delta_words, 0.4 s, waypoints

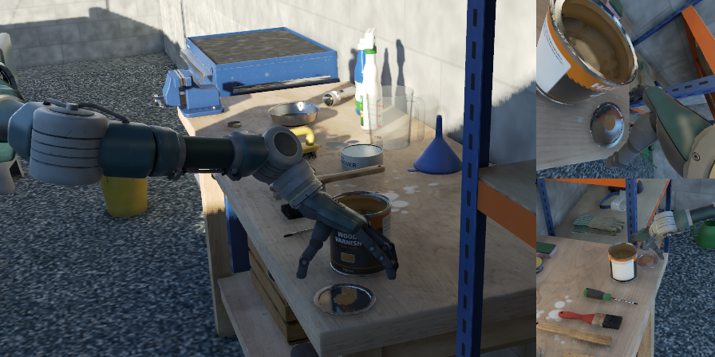R 87 551 1012, -2 96 -28, 99 -2 -12, 96, tips 15 -23 117, 21 117 117, 4 118 119, -12 118 115, -28 115 95. Camera 597, -2 35 94, 100 7 0

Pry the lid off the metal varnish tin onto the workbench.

R left 27 up 80 near 5 tipaway 0t500500500i500500501m500500500r500500500l500500500
